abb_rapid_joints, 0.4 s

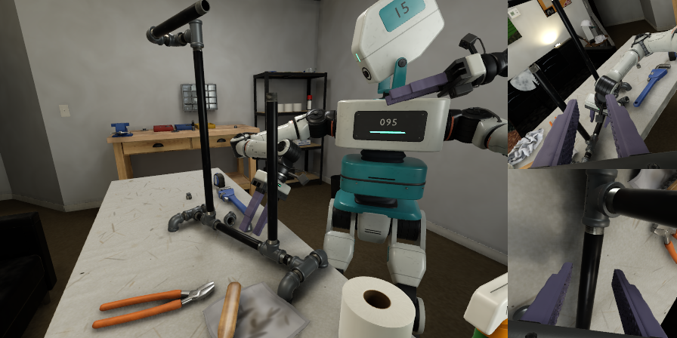R joints 50 66 -58 129 -139 95 -12, 464 -346 63, 48 -29 -83, 78 -29 56, 54. L joints 69 33 -18 137 -83 75 3, 301 -6 428, 20 -94 -29, -95 -10 -31, 37. Torso joints 251. Camera 1054 -62 424, -88 -40 -26, -41 91 -2
T_ROB_R: MoveAbsJ [50.2,65.6,-57.9,129.4,-139.3,94.6,-12.2], vmax, fine, tool0;
T_ROB_R: g_MoveTo 54.0;
T_ROB_L: MoveAbsJ [69.4,32.8,-18.1,136.9,-83.4,74.9,2.6], vmax, fine, tool0;
T_ROB_L: g_MoveTo 36.9;
Set_torso [251.3];

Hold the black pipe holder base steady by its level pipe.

T_ROB_R: MoveAbsJ [44.7,85.2,-50.7,132.4,-123.7,76.9,-3.2], vmax, fine, tool0;
T_ROB_L: MoveAbsJ [68.7,26.0,-36.0,134.0,-97.7,76.8,-11.1], vmax, fine, tool0;
